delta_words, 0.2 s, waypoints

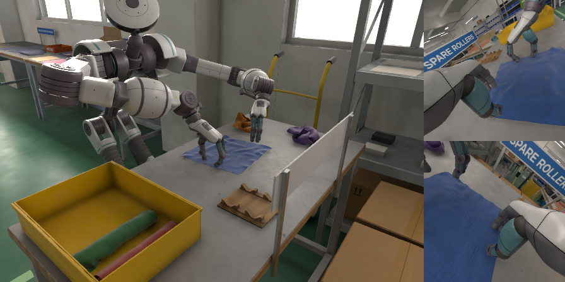R 1 594 1109, 0 100 0, 83 0 -56, 49, tips 22 24 153, 30 93 154, 5 93 154. L 192 557 1255, -10 97 -21, 8 22 97, 52, tips 21 -21 153, 30 -94 154, 6 -93 155. Base. Camera 1465, 0 42 91, 100 -1 0

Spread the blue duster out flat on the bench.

R up 2 tipaway 0 close 9t499506500i500497500m501498500 L left 7 down 1 away 7 tipaway 2 ccw 8 close 1i500500500m500500500 B500500500
